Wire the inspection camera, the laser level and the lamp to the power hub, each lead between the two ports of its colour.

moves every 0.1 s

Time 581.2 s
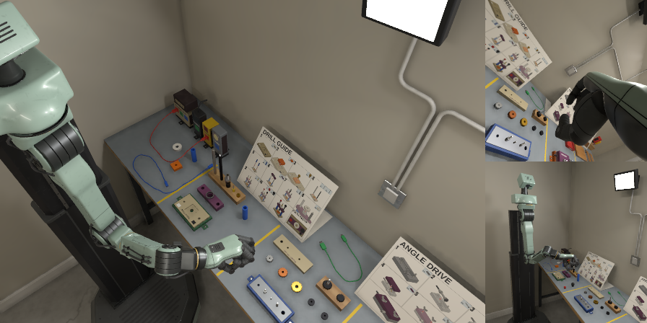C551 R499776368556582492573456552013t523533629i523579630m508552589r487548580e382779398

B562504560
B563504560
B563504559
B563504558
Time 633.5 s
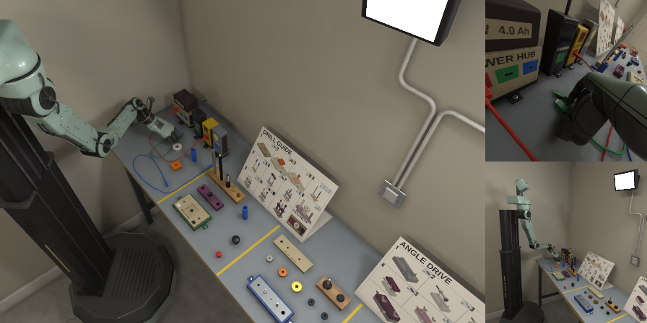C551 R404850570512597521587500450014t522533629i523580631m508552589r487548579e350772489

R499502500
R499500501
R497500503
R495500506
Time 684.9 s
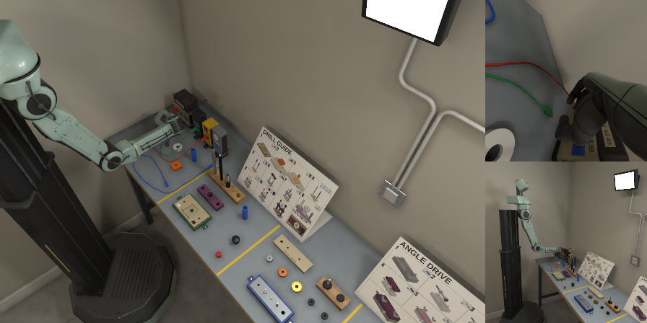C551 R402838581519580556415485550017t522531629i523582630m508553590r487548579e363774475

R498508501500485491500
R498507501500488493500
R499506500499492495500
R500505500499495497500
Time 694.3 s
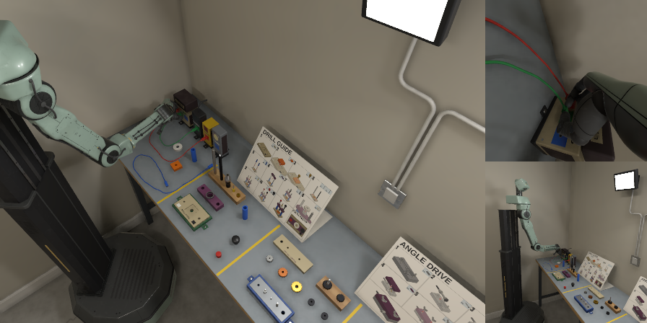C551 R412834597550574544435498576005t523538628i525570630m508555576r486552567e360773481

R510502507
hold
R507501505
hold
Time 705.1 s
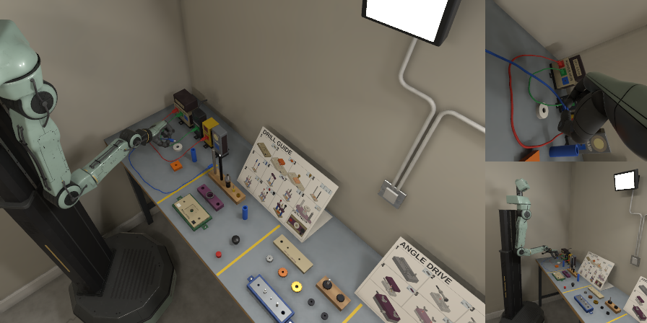C551 R409827547554583514510477597000t522542628i524568631m508554576r487552567e332778437

R502498532501482498500
R501499532501482498500
R501499532501482498500
R501499532501481497500
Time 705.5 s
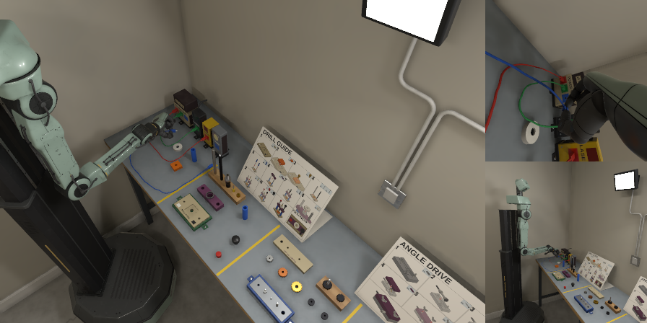C551 R410826562551581529483476596000t522542628i524568631m508554576r487552567e338779447

R502499532501481497500
R502500530501482497500
R501500528501482496500
R501501523501484496500
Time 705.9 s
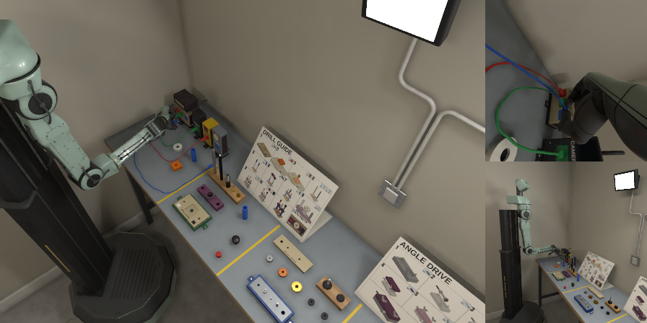C551 R410826576546577544456477587000t522542628i524568631m508554576r487552567e347779459

R502501519502486496500
R503502514502488496500
R503502510501491496500
R502502506501494497500t503518491i504482488
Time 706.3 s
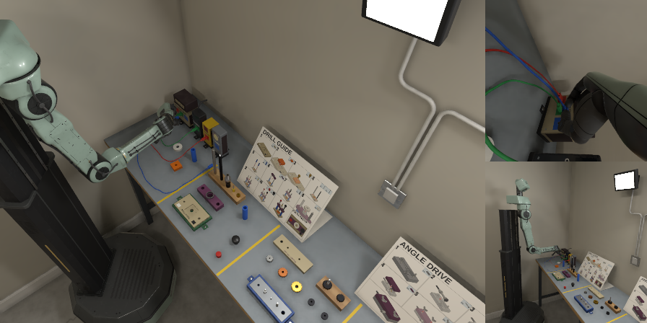C551 R411826583543573554440479577000t522542628i524568631m508554576r487552567e353778466

R502501503501496498500t502514493i503485490m500500499
R502501501t501509496i502489493m500501498r500500499
R502500501500499499500t501507497i501491494m500500499
R501500501r499500500
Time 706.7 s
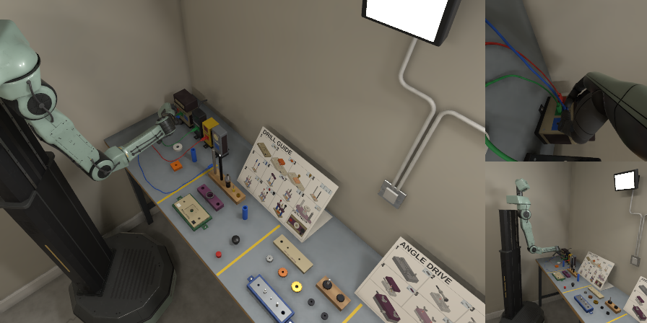C551 R412827584542571556436479574000t522542628i525568631m508555574r487552566e355777467

Rm500500501r500500501
R500501500
hold
R500500500
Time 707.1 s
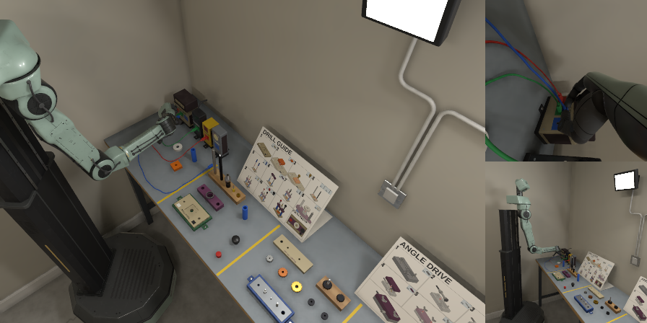C551 R412827584542571556436480574000t523542628i526568631m508555575r486552567e355777467

hold
hold
R502506501499500501500
R504511503498500503500
R504513504498499503500
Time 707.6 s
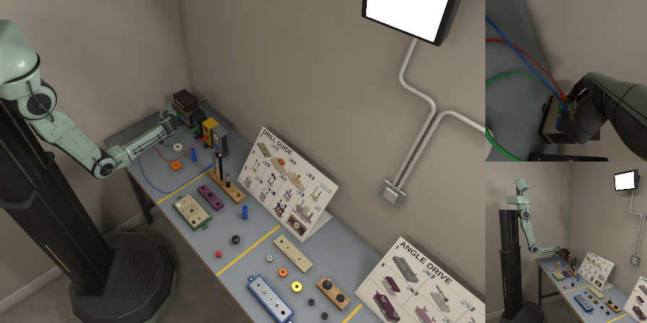C551 R413830585540573555437479574000t523542628i526568631m508555575r486552567e357777469

R504513504498499503500
R504512503498499502500
R504509503498499502500
R504505504
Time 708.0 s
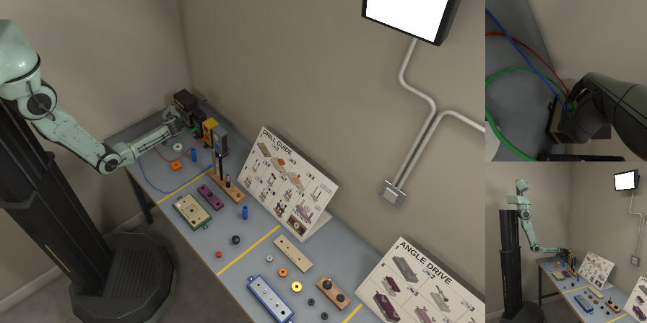C551 R415835586537576553436479574000t523542628i526568631m508555575r486552567e361775473

R505501504
R504500503
R503500502
R502500501
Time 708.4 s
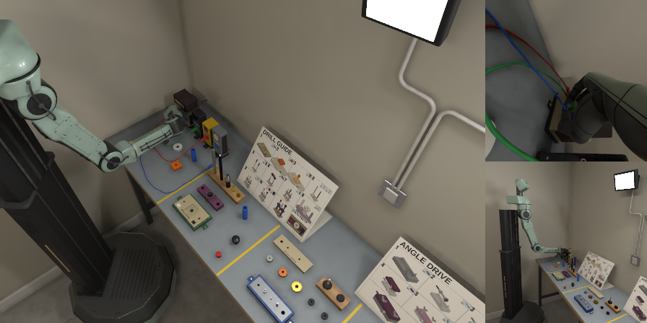C551 R417835588537576553436479574000t523542628i526568631m508555575r486552567e363774475

R502500501
R502500502
R503499502
R502499502
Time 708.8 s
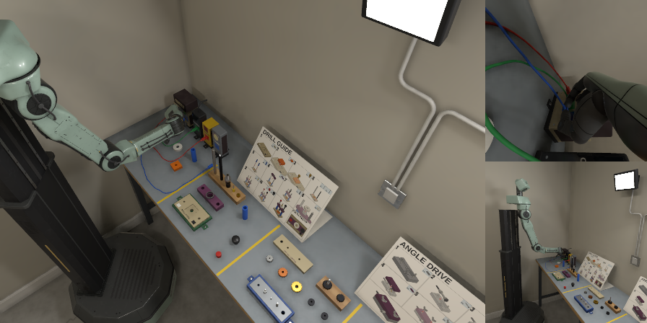C551 R417835588537576553436479574000t523542628i526568631m508555575r486552567e363774476

Rt502510496i501489494
R502500502t502512495i501488493
Rt502514493i502486491
Rt502516492i503484490
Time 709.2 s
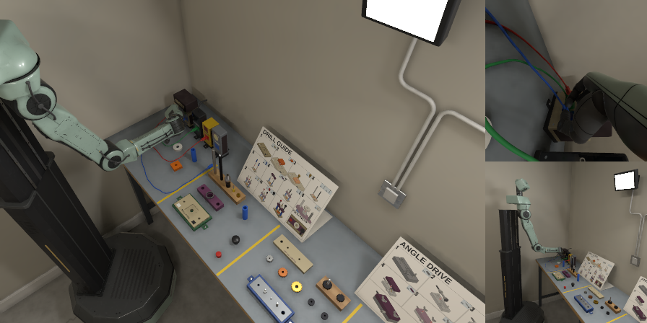C551 R418835588537576553436479574000t524542628i526568631m508555575r486552567e364774476

Rt502518491i503483489
Rt502519490i502482488
hold
hold
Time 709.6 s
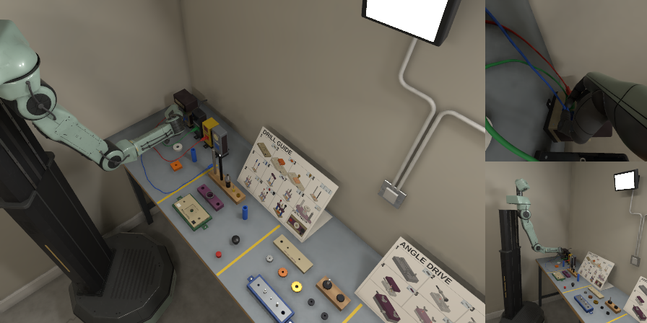C551 R417835588537576553436479574000t523542628i524568631m508555575r486552567e364774476

hold
hold
R502500501
R503500502
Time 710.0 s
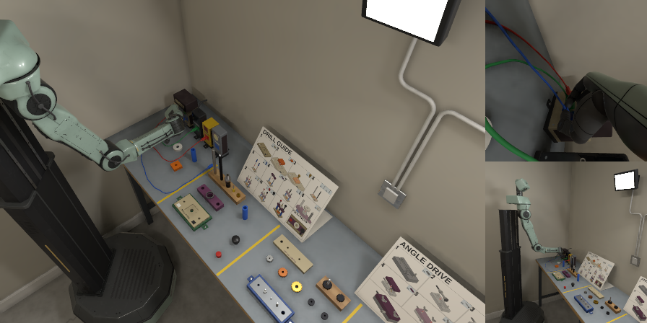C551 R417835589537576553436479574000t523542628i524568631m508555575r486552567e364774476

R505500503
R506500504
R508500506
R510500507
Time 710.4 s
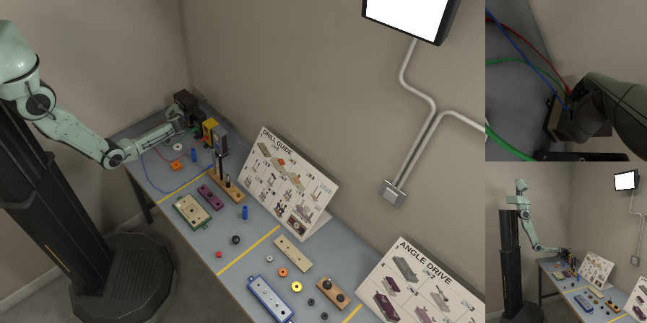C551 R418835589536576553436479574000t525542628i525567630m508555575r486552567e365773477

R510500507
R510500506
hold
hold
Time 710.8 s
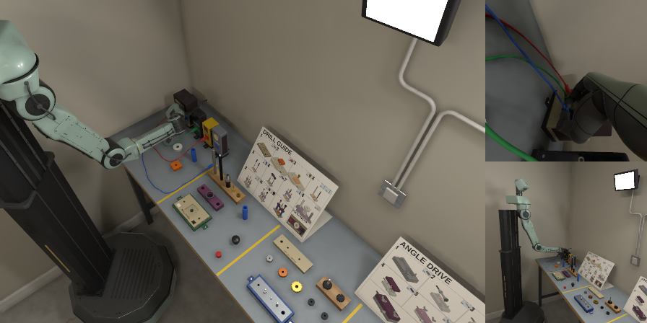C551 R419835590537576554435479573000t525542628i525567630m508555575r486552567e366773478

R505501503
R503501501
R501501499
R499501498
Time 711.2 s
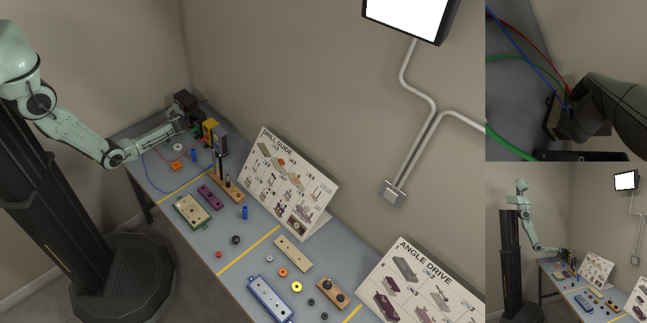C551 R419835590537576554436479574000t524542628i524568631m508555575r486552567e365773477

hold
hold
R499500498t501515492i503486491
Rt500505498i501495498
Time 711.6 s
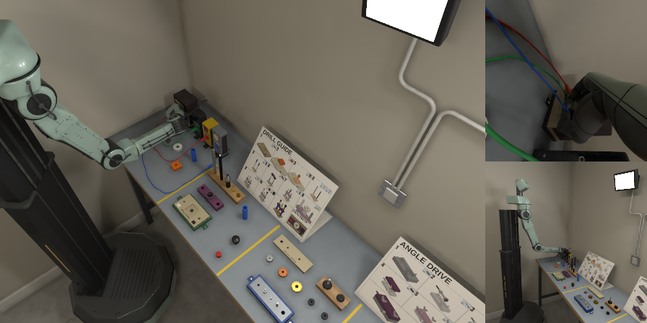C551 R419835589537576553436479574000t524542629i525568631m508555575r486552567e365773477

R499499499t501500500i499500500
R499497499t500499500i499501500
R499494498t501499500
R498492496499501500500t500499499i500501499
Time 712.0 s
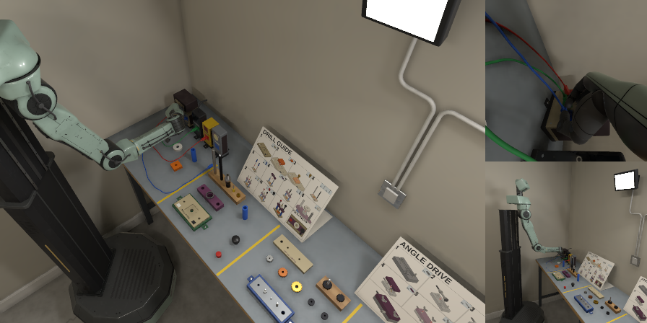C551 R418833589537576553436479574002t524540629i524569631m508555575r486552567e364774476

R497487493498502499500t501497499i500503499
R495484489497502499500t500494500i499508500m500499504r500498504
R495484482496502499500t499493501i499509500m500499507r500498506
R495485475495502498500t498496500i499506500m500500507r500499506
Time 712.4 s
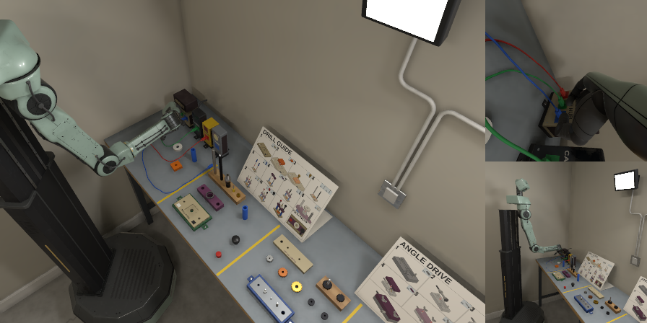C551 R416827582540578548438484577012t524534629i523577631m508553580r487550572e359776471

R497488466495502498500t498499500m500500507r500499507
R500492459495502499500m500500506r500499506
R504496451495503499500m500499505r500498505
R507499446495503498500m500499504
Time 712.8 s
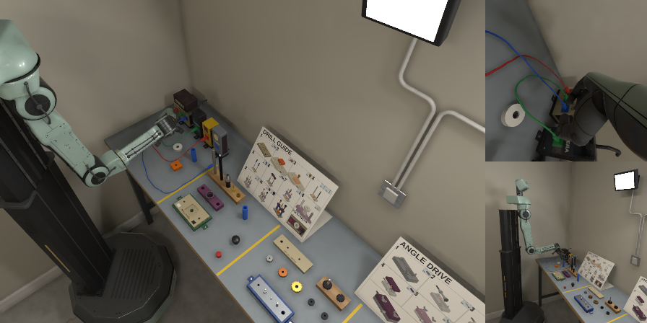C551 R417824562543581540441491580013t522534629i523579631m508553588r487549579e351779461

R510501443496502499500
R514503442497502499500
R518506442
R521509443498501500500
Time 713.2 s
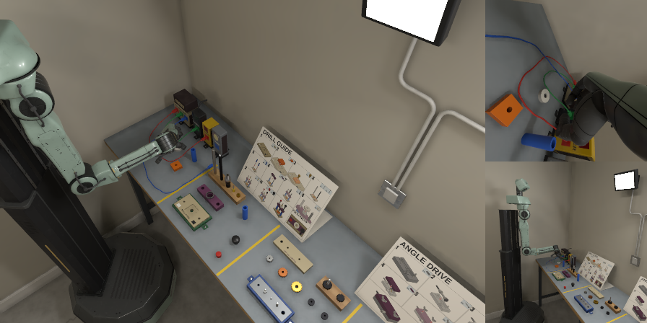C551 R423825537545581538442494581012t522534629i523579631m508552590r487548580e343780452

R526511446
R530513450499502500500
R533515459
R532518469
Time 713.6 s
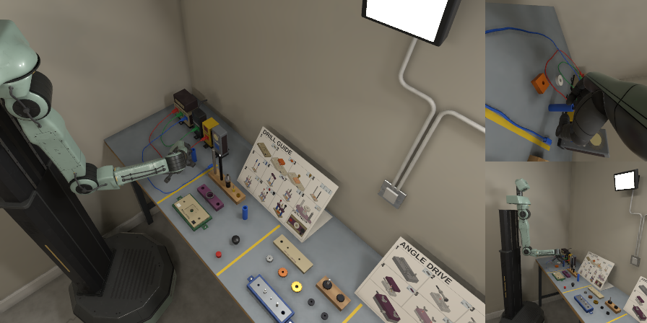C551 R436831517545581537444494582012t522534629i523579631m508552590r487548580e346779452

R530518481
R525517491499501501500
R517514497
R510511500
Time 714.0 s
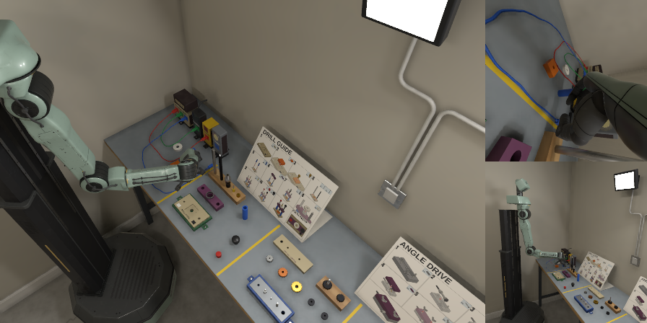C551 R445838513545582536444494583012t522534629i523579631m508552590r487548580e356778454

R505506501
R501503500
R500501500
hold
hold
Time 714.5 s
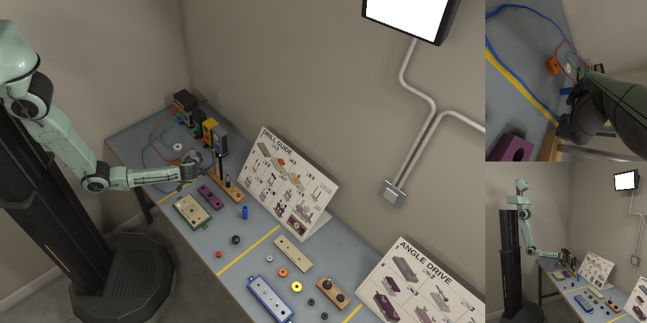C551 R446839513545582536444494583012t522534629i523579631m508552590r487548580e357778454

hold
hold
R502506502t500503500i500496500
R505513503500500499500t500505500i501495500
R505515503
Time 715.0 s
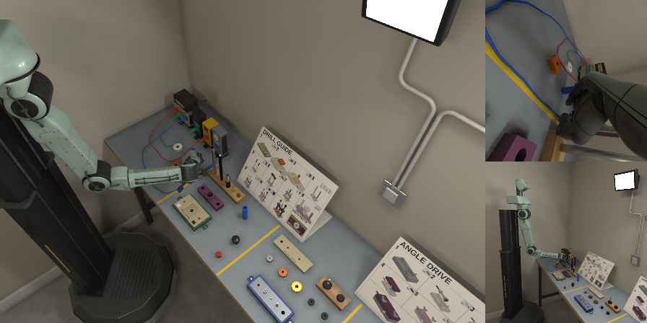C551 R447842514545582536444495583008t522536629i524576631m508552590r487548580e359778454

R504514503
R502513502t500501498i500496498m500500499r500500499
R501511501t500498500i499500500m499500500r500501500
R500508500t500500501i500501500
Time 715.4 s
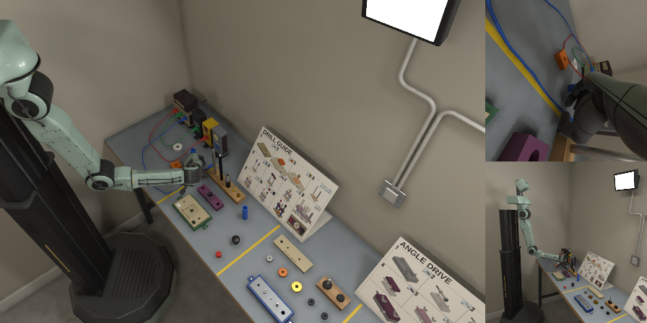C551 R448848515545582536444495583004t522538628i524572630m508552589r487548579e361777455

R500506500t500502499i500497499m500500499r500500499
Rt500501500i500501500m500500501r500500501
R500501500i500501501m500500501
Rt500500501m500500501r500500501
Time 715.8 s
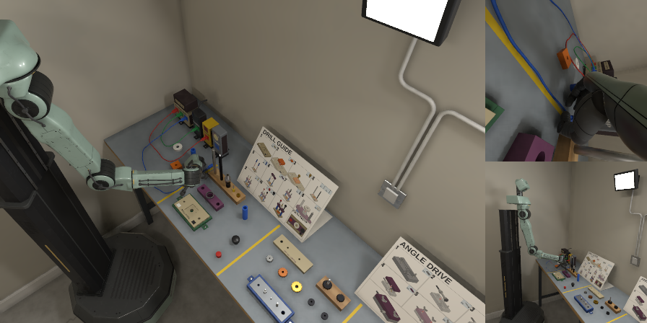C551 R448850515546582536444495583005t522539628i524573630m508552590r487549580e362777455

hold
Rt500501500i500498500
Rt500504500i500495500
Rt500505500
Ri501495500
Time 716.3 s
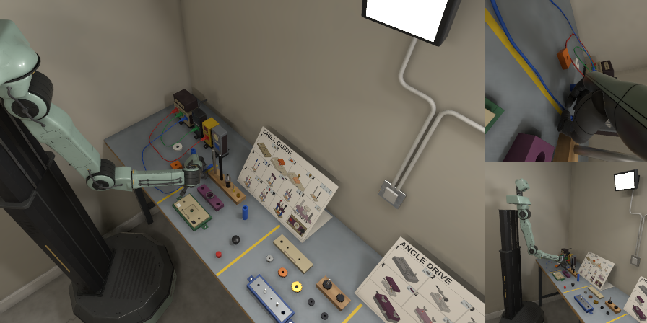C551 R448849515546582536444495583000t522542628i524570631m508552590r487549580e362777455

Rt500503500i501495500
Rt500503500i501495500
Rt500503500i500495500
Rt500504500
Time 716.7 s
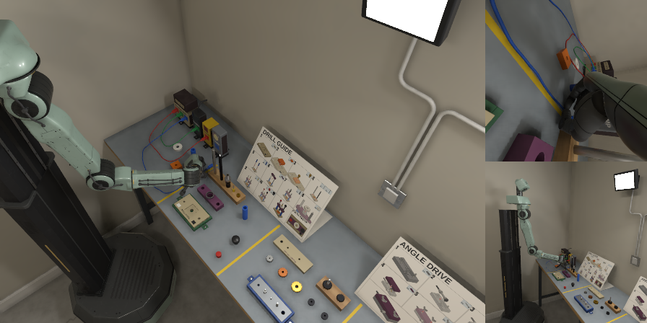C551 R448849515546582536444495583000t522546629i525565631m508552590r487549580e362777455

Rt500504500
Rt500500499i500498499
Rt500501499i500497499m500500498r500500498
Rt501504497i501494497m500500496r500500496
Rt501507496i501492496
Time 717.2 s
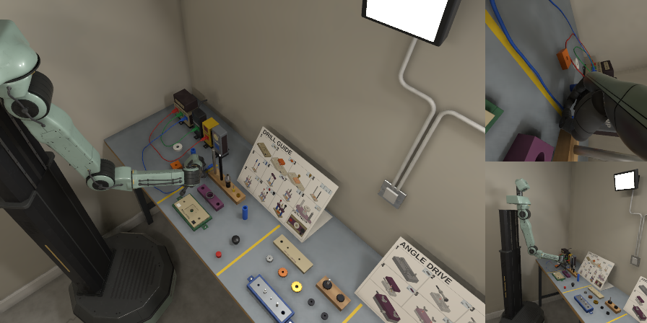C551 R448849515546582536444495583000t522548628i525563630m508552588r487549578e362777455

Rm500500496r500500496
Rm500500496r500500497
R500501499t501507497m500500496r500500497
R497501497m500500496r500501497
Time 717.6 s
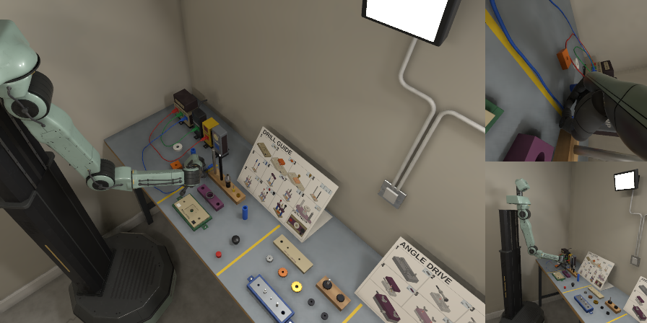C551 R448849515546582536444495583000t522548628i525563630m508552582r487549574e362777455

R493501494m500500496r500501497
R489501491m500500496r500501497
R486501489m500500497r500501497
R485501489m500501498r500501497
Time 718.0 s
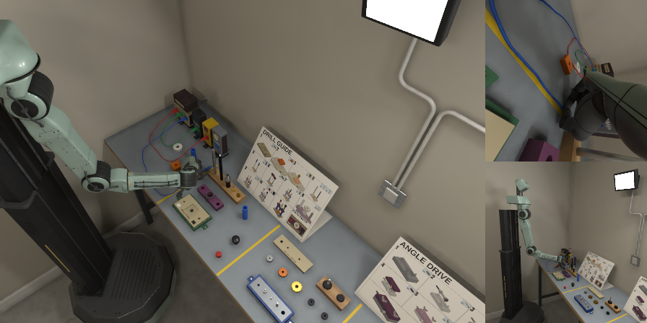C551 R444849511546582536444495583000t522548628i525563630m508552578r487550570e357778454

R487501490m500501498r500501498
R489501491m500501499r500501499
R490501493
R492501494
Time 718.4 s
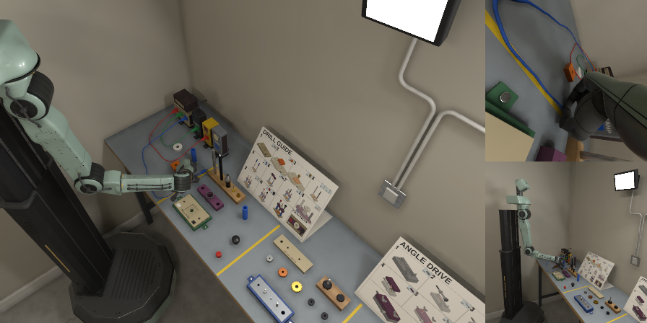C551 R438849507546582536444495583000t522548628i525563630m508554576r487551567e351779452

R495501496
R497501498
hold
hold
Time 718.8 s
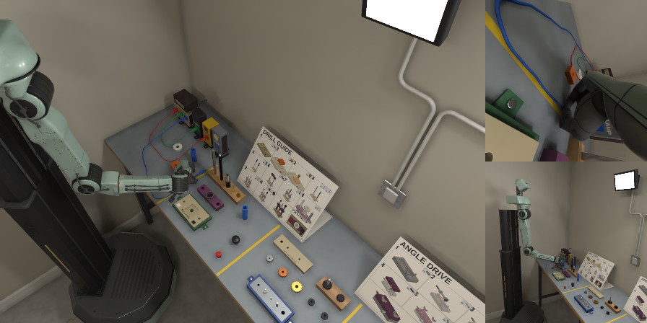C551 R437849506546582536444495583000t522548628i525563630m508554576r487552567e350779452

hold
Rt501502498i501499498m500500502r500499503
Rt500493500i499508500m500500505r500499506
Rt500487501i498515500m500497510r500496509
Rt500487501i498515501m500499510r500497508
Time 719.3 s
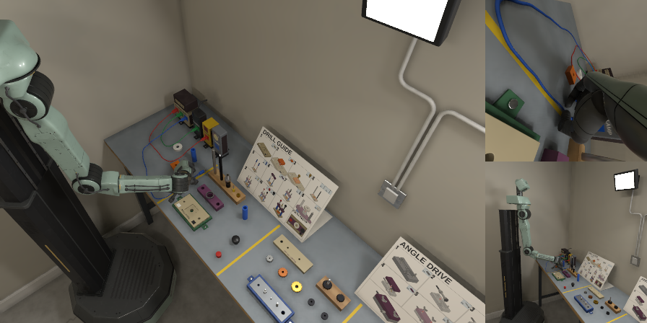C551 R437849506546582536444495583003t522540628i524574630m508551584r487548575e350779452

Rt500491500i498511500r500499506
Rt500495500i499503500m500501504
Rt500497500
Rt500498501i500499500
Ri500499500
hold
